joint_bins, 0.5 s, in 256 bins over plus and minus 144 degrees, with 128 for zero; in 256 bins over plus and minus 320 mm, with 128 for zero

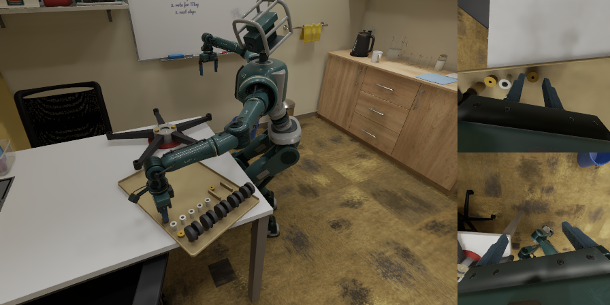R joints 112 80 -88 110 -79 110 -104, 368 -401 232, 1 0 -100, -70 -72 -1, 110. L joints 77 80 -85 52 94 -82 4, 377 688 42, 1 -1 -100, 53 -85 1, 36. Torso joints 250. Base. Camera 84 1297 733, 8 -83 -56, -100 -9 -1

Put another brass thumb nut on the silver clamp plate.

128 128 128 128 128 128 128 255 131 127 121 127 131 131 127 84 128 128 128 128
